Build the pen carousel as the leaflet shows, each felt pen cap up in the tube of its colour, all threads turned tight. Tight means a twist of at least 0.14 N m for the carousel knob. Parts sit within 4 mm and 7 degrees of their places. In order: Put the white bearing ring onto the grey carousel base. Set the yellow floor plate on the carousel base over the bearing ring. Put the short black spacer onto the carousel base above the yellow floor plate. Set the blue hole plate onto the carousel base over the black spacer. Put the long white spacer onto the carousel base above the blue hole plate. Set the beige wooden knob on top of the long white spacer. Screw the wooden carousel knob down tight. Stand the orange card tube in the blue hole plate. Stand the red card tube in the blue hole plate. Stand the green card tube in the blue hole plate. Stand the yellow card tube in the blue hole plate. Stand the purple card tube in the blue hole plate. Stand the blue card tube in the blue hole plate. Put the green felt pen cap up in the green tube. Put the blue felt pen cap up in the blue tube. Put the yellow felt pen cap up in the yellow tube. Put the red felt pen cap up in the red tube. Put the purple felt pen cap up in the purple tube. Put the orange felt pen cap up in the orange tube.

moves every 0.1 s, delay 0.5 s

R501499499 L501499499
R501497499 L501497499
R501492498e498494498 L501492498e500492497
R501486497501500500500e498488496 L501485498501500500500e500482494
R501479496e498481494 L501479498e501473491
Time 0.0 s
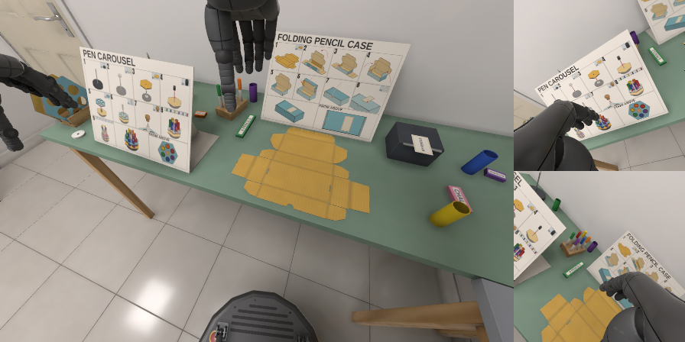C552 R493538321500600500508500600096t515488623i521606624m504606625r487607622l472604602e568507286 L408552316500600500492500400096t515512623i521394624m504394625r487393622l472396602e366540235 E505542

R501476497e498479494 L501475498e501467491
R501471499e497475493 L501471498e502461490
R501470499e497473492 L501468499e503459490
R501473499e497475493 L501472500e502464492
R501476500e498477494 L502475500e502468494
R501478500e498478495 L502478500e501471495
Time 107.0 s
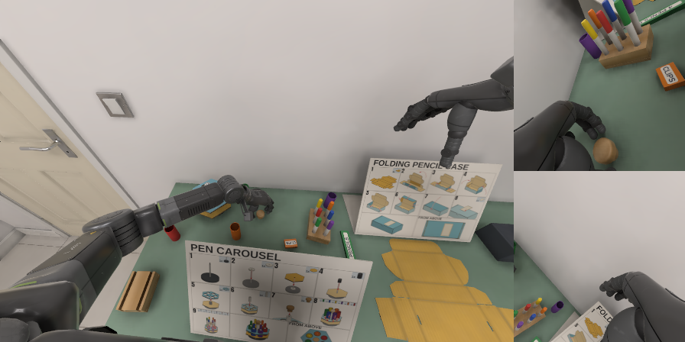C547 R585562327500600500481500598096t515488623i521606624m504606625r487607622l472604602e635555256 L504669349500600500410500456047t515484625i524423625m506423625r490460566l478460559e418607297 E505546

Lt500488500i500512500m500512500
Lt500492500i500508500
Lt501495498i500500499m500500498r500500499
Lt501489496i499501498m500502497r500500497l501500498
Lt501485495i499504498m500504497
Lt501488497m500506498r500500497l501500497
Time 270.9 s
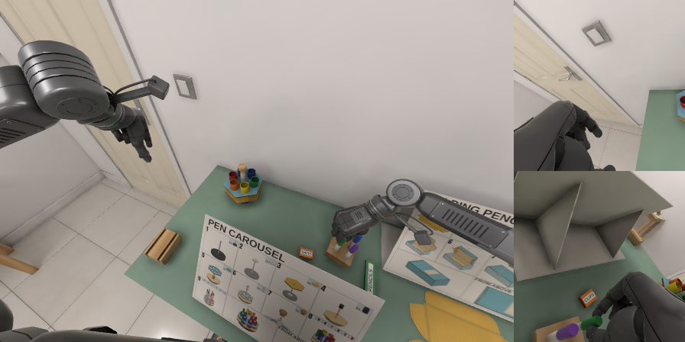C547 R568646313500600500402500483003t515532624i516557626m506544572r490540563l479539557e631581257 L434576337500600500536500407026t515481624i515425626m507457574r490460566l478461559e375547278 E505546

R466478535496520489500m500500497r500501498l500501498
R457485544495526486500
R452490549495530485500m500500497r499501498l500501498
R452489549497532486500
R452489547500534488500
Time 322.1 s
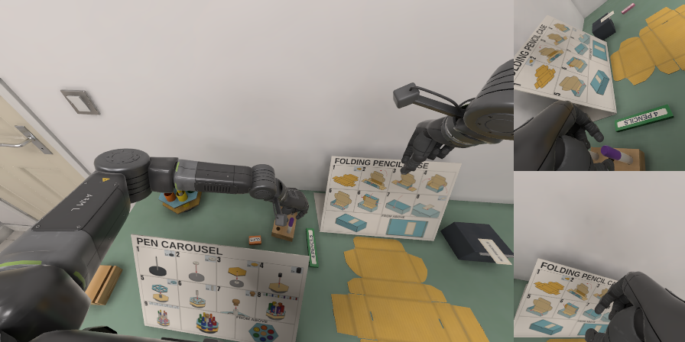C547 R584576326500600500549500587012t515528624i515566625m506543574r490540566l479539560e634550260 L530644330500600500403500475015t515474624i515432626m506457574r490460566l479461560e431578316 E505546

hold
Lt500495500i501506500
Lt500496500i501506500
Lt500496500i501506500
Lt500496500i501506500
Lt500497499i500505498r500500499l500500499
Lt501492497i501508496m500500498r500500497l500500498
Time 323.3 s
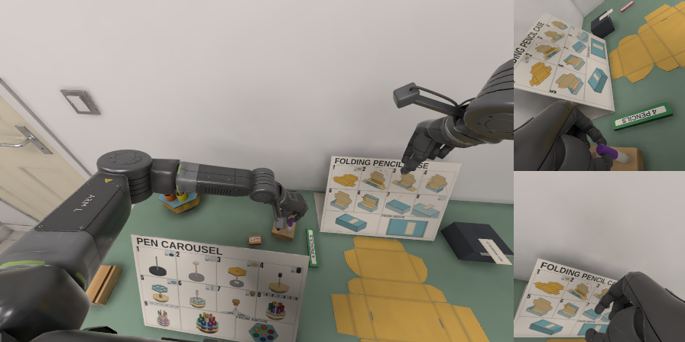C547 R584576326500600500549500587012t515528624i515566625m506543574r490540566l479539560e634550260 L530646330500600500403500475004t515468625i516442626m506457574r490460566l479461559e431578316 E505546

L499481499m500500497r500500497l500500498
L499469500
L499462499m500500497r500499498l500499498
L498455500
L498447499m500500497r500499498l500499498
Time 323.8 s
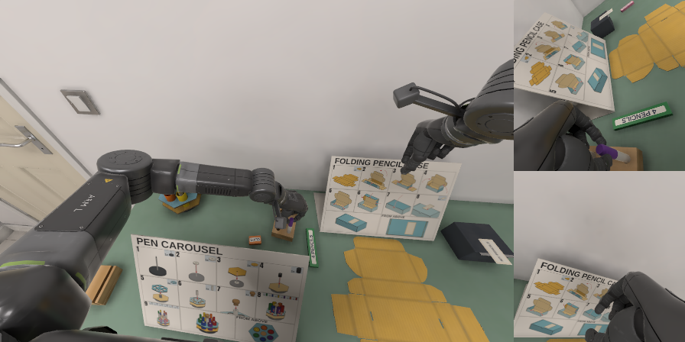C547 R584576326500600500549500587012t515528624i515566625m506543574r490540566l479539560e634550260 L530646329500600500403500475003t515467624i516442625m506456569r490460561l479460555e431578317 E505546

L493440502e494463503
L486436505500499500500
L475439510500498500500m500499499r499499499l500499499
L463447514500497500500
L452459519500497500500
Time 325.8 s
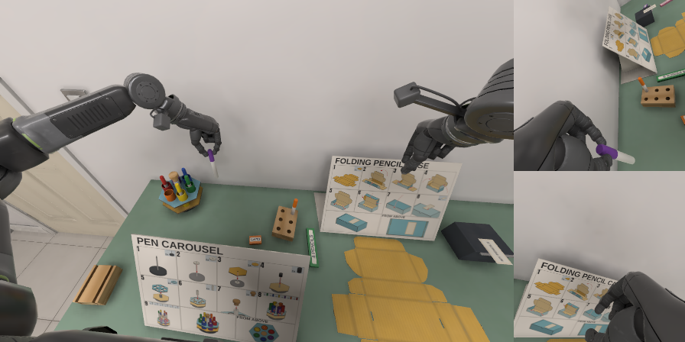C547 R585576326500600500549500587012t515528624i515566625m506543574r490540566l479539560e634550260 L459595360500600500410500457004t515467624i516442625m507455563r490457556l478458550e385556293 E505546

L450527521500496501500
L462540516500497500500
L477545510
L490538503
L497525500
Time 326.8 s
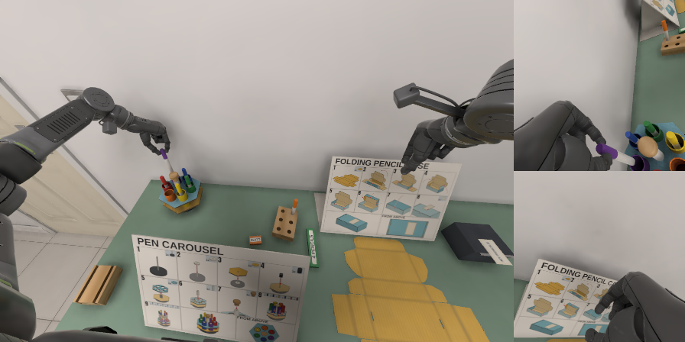C547 R585576326500600500549500587012t515528624i515566625m506543574r490540566l479539560e634550259 L415615379500600499415500447003t516466624i516441626m507455563r490457556l478458550e385565292 E505546

hold
L501499498
hold
hold
hold
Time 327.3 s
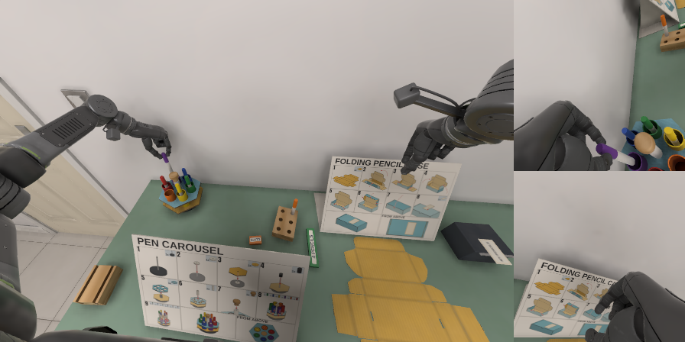C547 R585576326500600500549500587012t515528624i515566625m506543574r490540566l479539560e634550259 L414617379500600500415500447003t516466624i516441626m507455563r490457556l478458550e385565292 E505546

hold
hold
L501499499
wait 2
L501504499
L501511500
L501520500501500499500
L501526500
L500529499t500490497
L500530499
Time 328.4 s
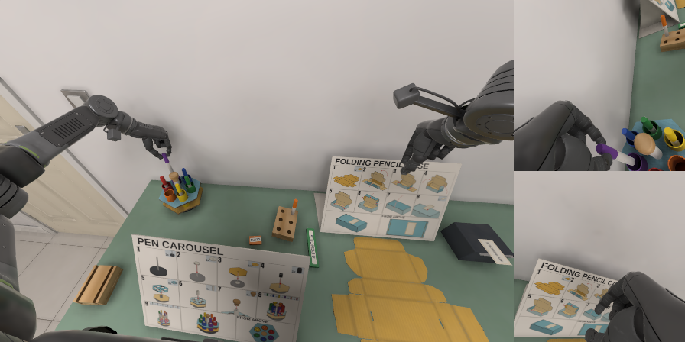C547 R585576326500600500549500587012t515528624i515566625m506543574r490540566l479539560e634550259 L415617379500600500415500447003t516466624i516441626m507455563r490457556l478458550e385565292 E505546

L500527499
L500522499
L500514499
L500508499
hold
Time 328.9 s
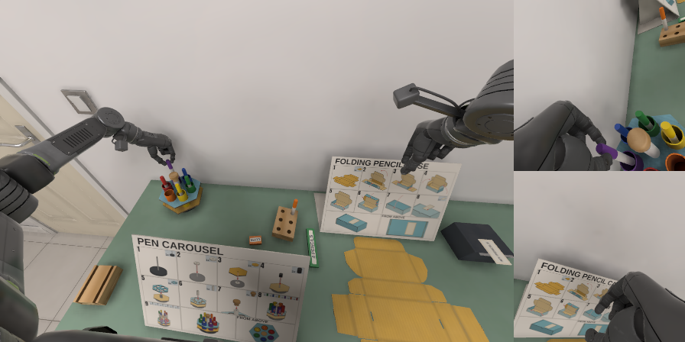C547 R585576326500600500549500587012t515528624i515566625m506543574r490540566l479539560e634550259 L415629379501600500415501447003t516466624i516441626m507455563r490457556l478458550e387571293 E505546

hold
hold
L500499499t500495498i501506498
Lt500499500i500501500
Lt500501500i500499500
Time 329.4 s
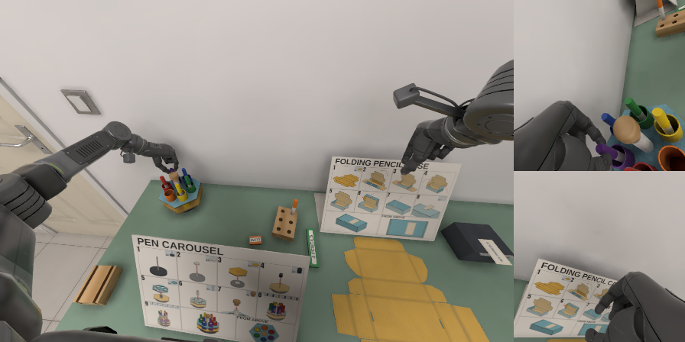C547 R585576326500600500549500587012t515528624i515566625m506543574r490540566l479539560e634550259 L415638379501600500415501447003t515466624i516441626m507455563r490457556l478458550e388574293 E505546

Lt500501500i500498500
Lt500502500i500498500
Lt500503500i499497500
Lt500504500i499495500m500501504r500502503l500501503
Lr500501503
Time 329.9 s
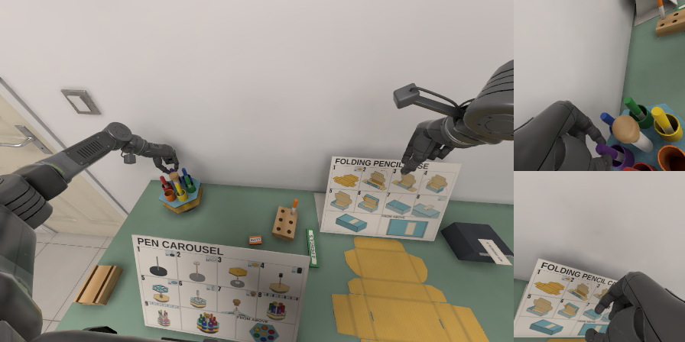C547 R585576326500600500549500587012t515528624i515566625m506543574r490540566l479539560e634550259 L415638379501600500415501447006t515468624i516439626m507455563r490457556l478458550e388574294 E505546

Lm500502505r500502506l501502506
Lm500500506r500501504l500501503
L500492499r500500504
L500481498m500499504r500500502l500500502
L506472497r500500502e493485497
L517469494m499500502r500500502
L534473490r500500502l501500502
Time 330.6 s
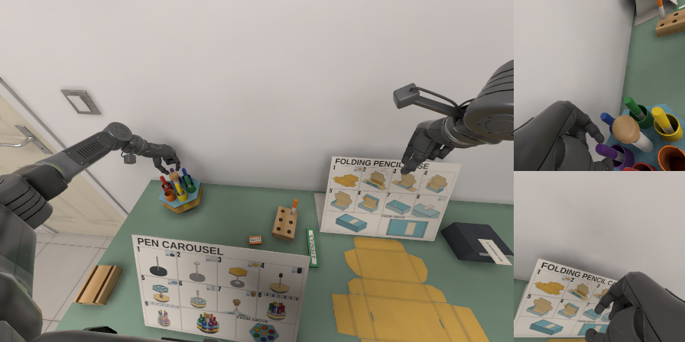C547 R585576326500600500549500587012t515528624i515566625m506543574r490540566l479539560e634550259 L415638379501600500415501447012t515472624i515434626m507457568r490459561l478460555e388574294 E505546

L548483487r500501501
L558492484500501500500m500500501r500501501
L562497483e504495506
L562499483500501500500
L562499483
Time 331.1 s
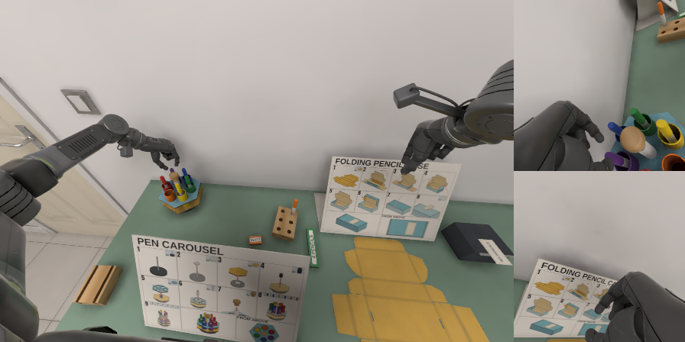C547 R585576326500600500549500587012t515528624i515566625m506543574r490540566l479539560e634550259 L419628378501600501415501447012t515472624i515434626m506457573r490459565l478460558e385569292 E505546

L562499483
L561498483
L562499483500501500500e521498519
L562499483e525497521
L561499483e528496522
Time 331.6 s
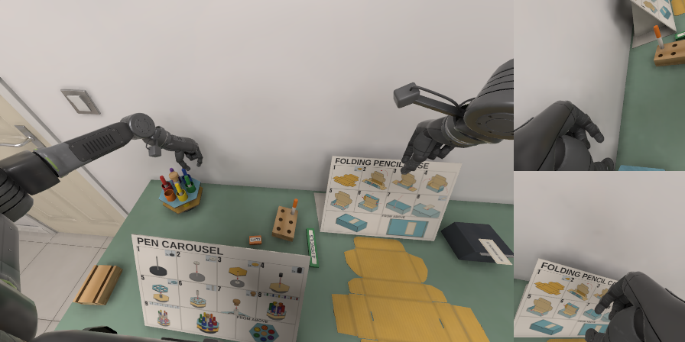C547 R585576326500600500549500587012t515528624i515566625m506543574r490540566l479539560e634550260 L447625371500600500415501448012t515472624i515434626m506457574r490460566l479460559e388567295 E505546

L560499483e531497522
L561499482500501500500
L560498483
L561499482
L560500483e546501519
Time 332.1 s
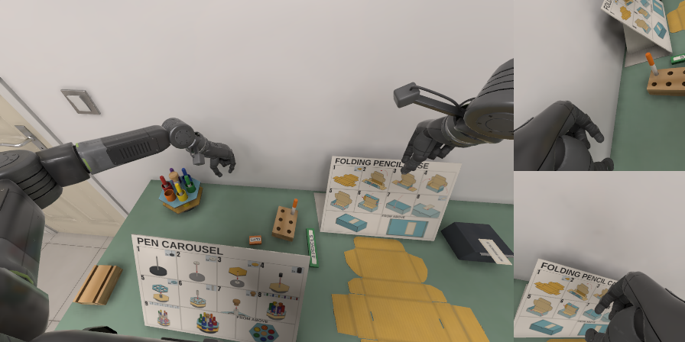C547 R585576326500600500549500587012t515528624i515566625m506543574r490540566l479539560e634550260 L478625364500600500414500449012t515472624i515434626m506457574r490460566l479460559e398566304 E505546

L560501483e549501517
L560502484500501500500e551502514
L555509485e548510509
L544519487e542513505
L528527491
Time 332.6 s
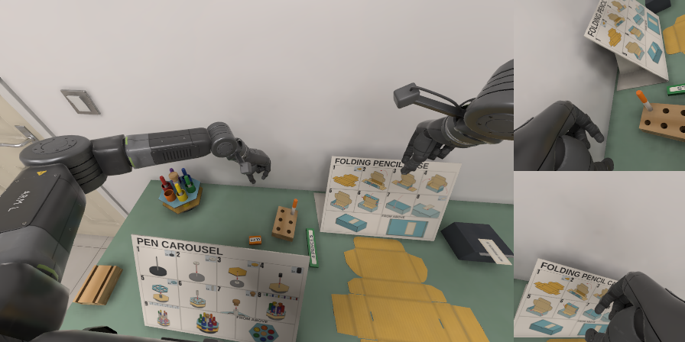C547 R584576326500600500549500587012t515528624i515566625m506543574r490540566l479539560e634550259 L508625356500600500414500450012t515472624i515434626m506457574r490460566l479460559e417566315 E505546

L513528495
L502520498
L498510499
hold
hold
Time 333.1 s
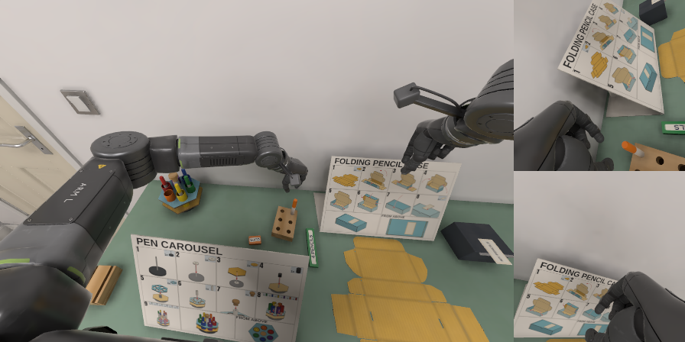C547 R584576326500600500549500587012t515528624i515566625m506543574r490540566l479539560e633550260 L534630349499600500413499451012t515472624i515434626m506457574r490460566l479460559e438570319 E505546

hold
hold
hold
hold
L498499500
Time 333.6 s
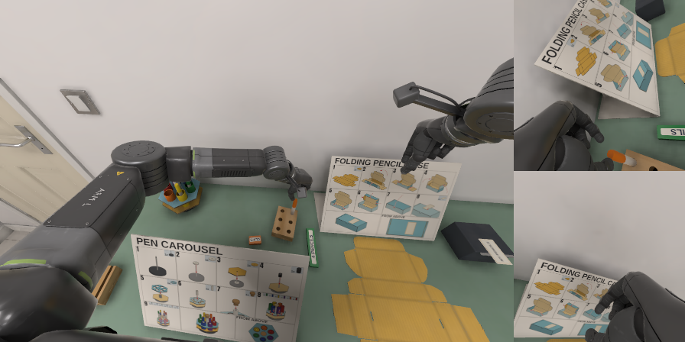C547 R584576326500600500549500587012t515528624i515566625m506543574r490540566l479539560e634550260 L536637349500600500413500451012t515472624i515434626m506457574r490460566l479460559e440574319 E505546

hold
L498499499
hold
hold
L499506499t500502500i500499499
L498514499
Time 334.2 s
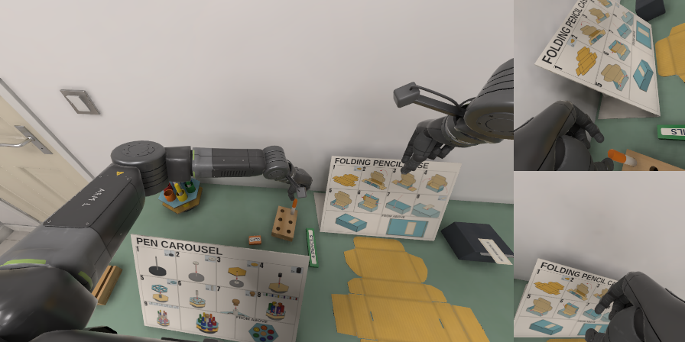C547 R584576326500600500549500587012t515528624i515566625m506543574r490540566l479539560e634550260 L536638349500600500413500451012t515472624i515434626m506457574r490460566l479460559e440574319 E505546

L498520499
L498518499i500499500
L499511499
L499504499
hold
hold
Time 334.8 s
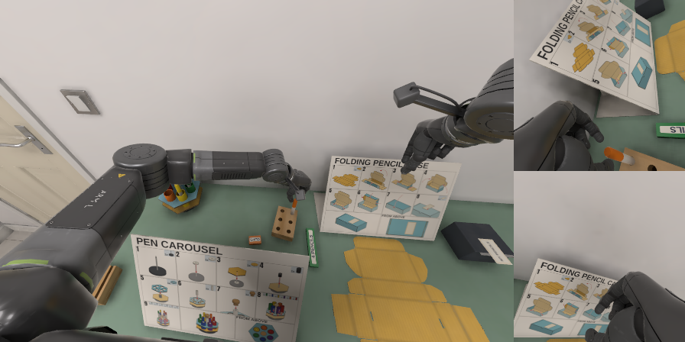C547 R584576326500600500549500587012t515528624i515566625m506543574r490540566l479539560e634550260 L536642349499600500413499451014t515474624i515433625m506457574r490460566l479460559e440577318 E505546

Lt500495500i499503500
hold
Lt500495500i500504500
Lt500496500i500504500
Lt500496500i500504500
Lt500496500i500504500
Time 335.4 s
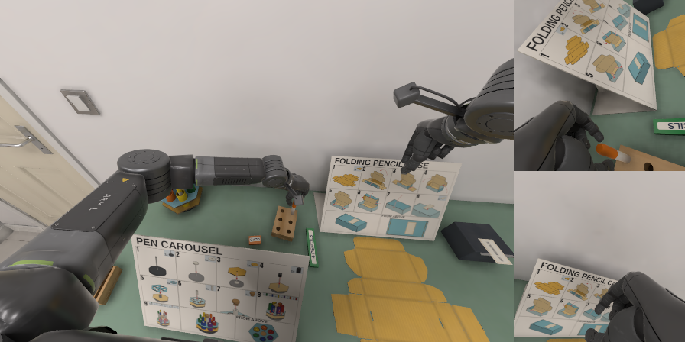C547 R584576326500600500549500587012t515528624i515566625m506543574r490540566l479539560e634550260 L536645349500600500413500451013t515473624i515433625m506457574r490460566l479460559e440579318 E505546

Lt500496500i501505500
Lt500498499i500502499
Lt501494498i501506498m500500498r500500498l500500499
Lt501490496i501510496m500500497r500500497l500500497
Lt501489497i502510497m500500497r500500497
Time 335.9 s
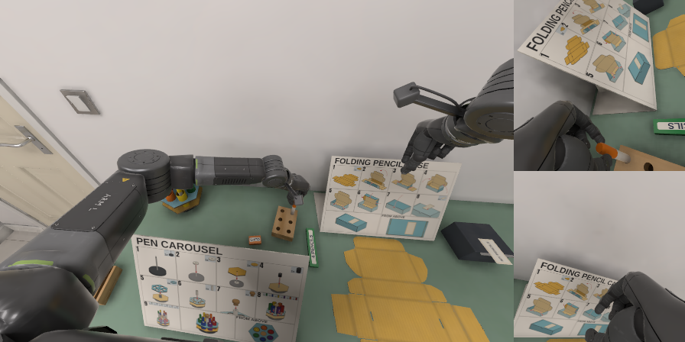C547 R584576326500600500549500587012t515528624i515566625m506543574r490540566l479539560e634550260 L536645349500600500413500451004t515466625i515439626m506457574r490460566l479460559e440579318 E505546

Lt501489497i502510497m500500497r500500497l501500498
L499492499m500500497r500500497l501499498
L499481499m500500497r500500497l501499498
L499469500t501490497m500500497r500500497l500500498e497481504
L499462499m500500497r500500497l500500498e498477505
L494456500499497501500e493474504
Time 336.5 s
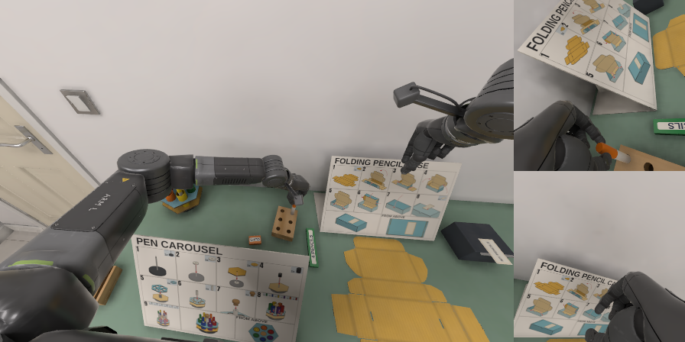C547 R584576326500600500549500587012t515528624i515566625m506543574r490540566l479539560e634550260 L536645349500600500413500451002t515465624i516440625m506456572r490460563l479460557e440579318 E505546

L486449501498494501500m500500497r500499498l500499498e487472503
L475444504497489502500e482466502
L464446505496484503500
L457449507495480504500m500499498r499499499l500499499
L453451508495478504500
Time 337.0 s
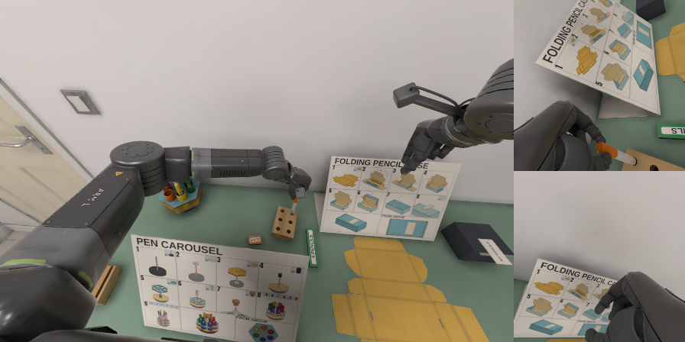C547 R584576326500600500549500587012t515528624i515566625m506543574r490540566l479539560e634550260 L536634349500600500413500450002t515465624i516440625m506456567r490460559l479460553e438570319 E505546

L451453508495477504500
L449456508495476504500r500498499e473470490
L445458508495474504500
L443463507496472504500
L439469507497470504500
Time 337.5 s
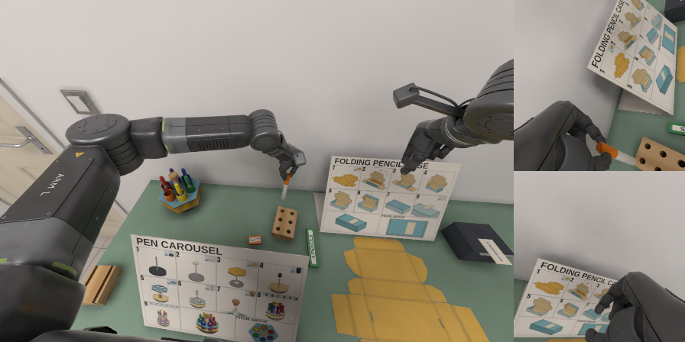C547 R584576326500600500549500587012t515528624i515566625m506543574r490540566l479539560e634550260 L521608351496600493428493431002t515465624i516440625m506455563r490459557l478458551e426555318 E505546

L437475507497469504500e471483483
L434480507498468504500e472485482
L433484506500467504500e472489481
L431489505501466504500e472493480
L432495504502465503500
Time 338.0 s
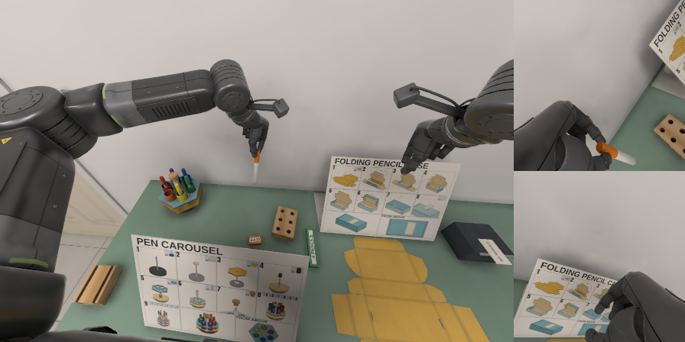C547 R584576326500600500549500587012t515528624i515566625m506543574r490540566l479539560e634550259 L495588355496599484465484408003t515465624i516440625m506455563r490457556l478458551e412543312 E505546

L432503503504465503500
L432511502505465504500
L434520501506466504500
L438526500506468504500e478512482
L442532499506470504500e480515483
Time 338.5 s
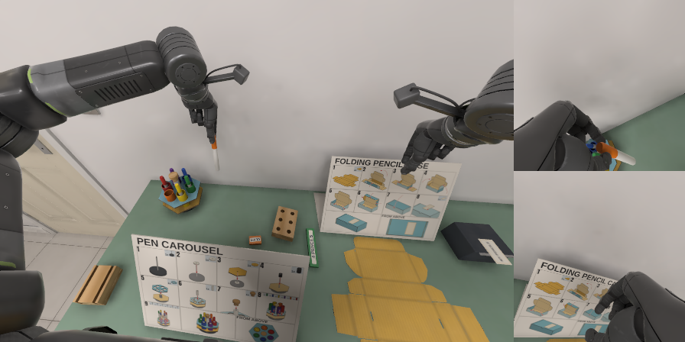C547 R585576326500600500549500587012t515528624i515566625m506543574r490540566l479539560e634550259 L463580357500598482520482404003t515465624i516440625m506455563r490457556l478458551e398538302 E505546

L446538498506472504500e483516485
L456545498506477503500e487520489
L471551498504484502500e493520495
L485550499502491501500e497519499
L494542499e500514502
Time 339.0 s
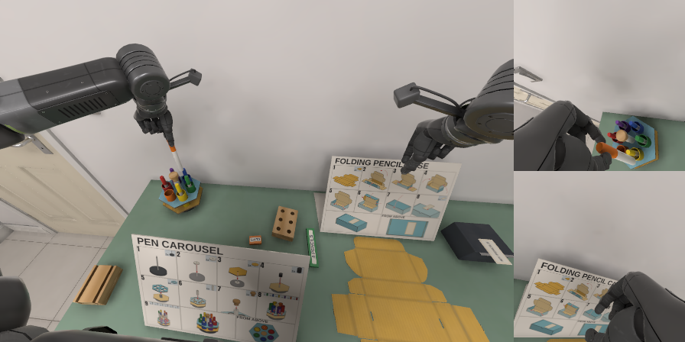C547 R585576326500600500549500587012t515528624i515566625m506543574r490540566l479539560e634550260 L431589359503600492570492429003t515465624i516440625m506455563r490457556l478458551e386544292 E505546

L499526499
L501511499t502490497
hold
L500498499
hold
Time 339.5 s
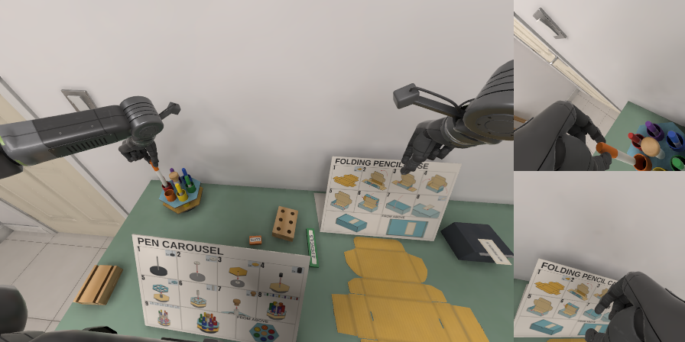C547 R585576326500600500549500587012t515528624i515566625m506543574r490540566l479539560e634550260 L415612358501600499588499453003t515465624i516440625m506455563r490457556l478458551e383553290 E505546

hold
hold
L501499499
hold
hold
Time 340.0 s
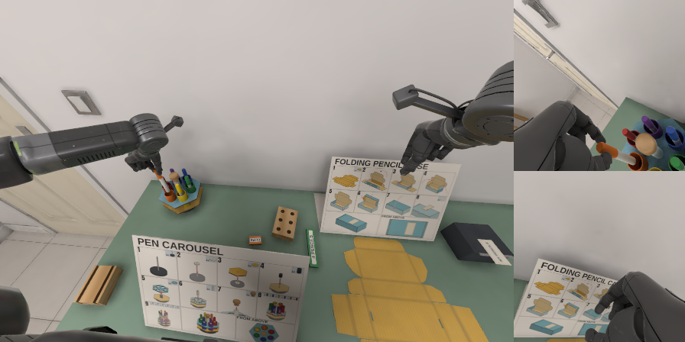C547 R585576326500600500549500587012t515528624i515566625m506543574r490540566l479539560e634550259 L415617358501600499588499453003t516465624i516440625m506455563r490457556l478458551e383554290 E505546

hold
L500505498501500501500
L500512498501500502500
L500521498
L500526499
L500530499
L500530499
L500527499e505508505
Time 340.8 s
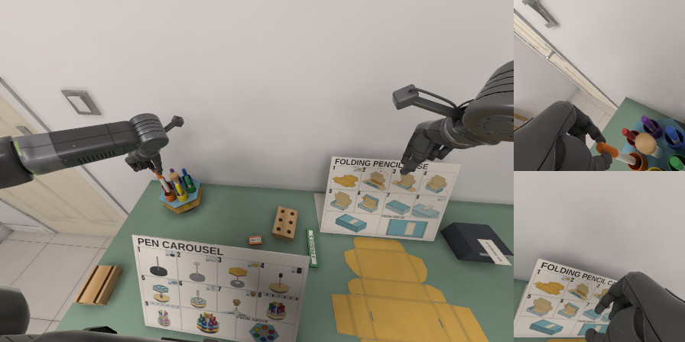C547 R585576326500600500549500587012t515528624i515566625m506543574r490540566l479539560e634550259 L415618358500600500588500453003t516465624i516440625m506455563r490457556l478458551e383555291 E505546

L500522499
L500514499
L500509499
L500503499
hold
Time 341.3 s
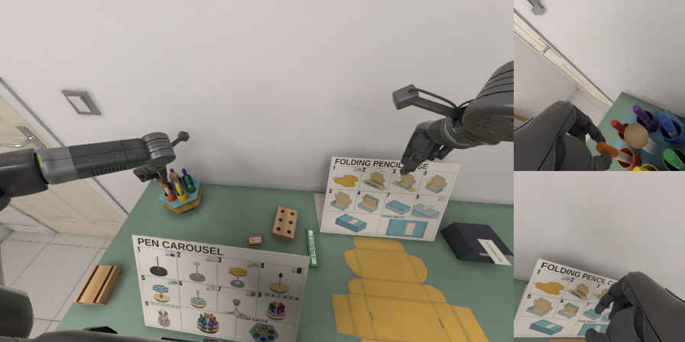C547 R585576326500600500549500587012t515528624i515566625m506543574r490540566l479539560e634550259 L415632358499600500588501453003t516465624i516440625m506455563r490457556l478458551e385561293 E505546

hold
Lt501495499i501505499
Lt500499500i500501500
Lt500501500i500499500
Lt500502500i500499500
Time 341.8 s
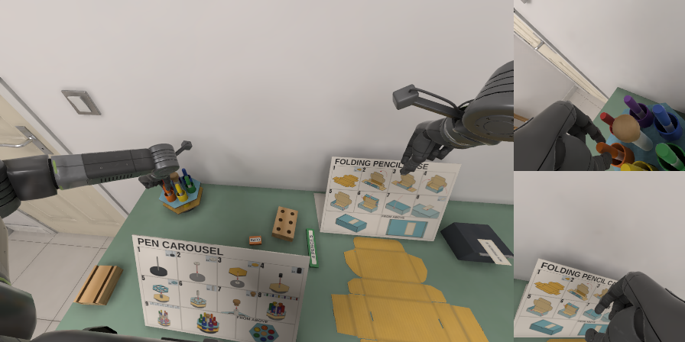C547 R585576326500600500549500587012t515528624i515566625m506543574r490540566l479539560e634550259 L415638358499600500588501453003t516465624i516440625m506455563r490457556l478458551e386562293 E505546

Lt500502500i500498500
Lt500503500i500497500
Lt500504500m500500501r500501501l500500501
Li499498500m500501505r500502504l500502503
Lt500503500m500500506r500501503l501503504
Lm500500505r500501506l500501504
L500492499m500499504l500500502
L500480499m500500502l500500502
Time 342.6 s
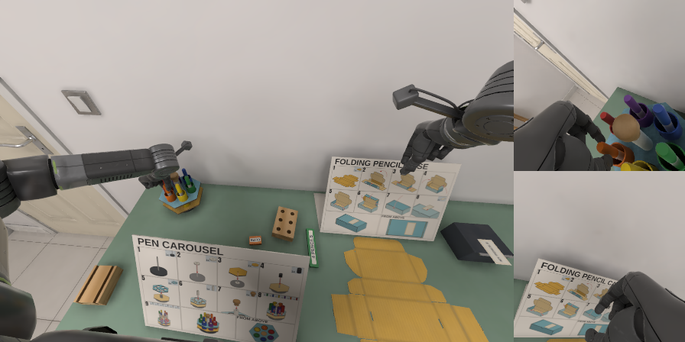C547 R585576326500600500549500587012t515528624i515566625m506543574r490540566l479539560e634550259 L415638358499600500588501453008t516469624i516436626m506455563r490457556l478458551e386562293 E505546

L502466497m500500502r500500502
L507456491m500500502r500500502l500500502
L512449485r500500502e496481495
L517446480m500500502l501500502e496479495
L517451480r500501501e498481497
